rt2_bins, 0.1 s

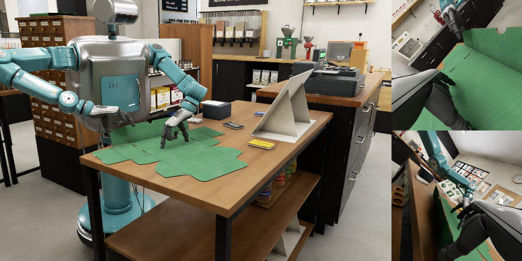R 441 -152 64, 22 42 -88, 42 77 47, 56, tips 16 -2 125, 15 96 125, 6 44 74. L 577 4 12, 1 -1 -100, -3 100 -1, 75, tips 15 16 121, 15 -105 124, 6 -44 75. Base. Camera 1520 -668 425, -73 61 -30, 64 77 0

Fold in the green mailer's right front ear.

0 135 130 131 132 126 138 103 128 128 128 128 128 128 128 128 128 128 128 128 128 128 128 94 128 128 128 128 128 128 128 128 128 128 128 128
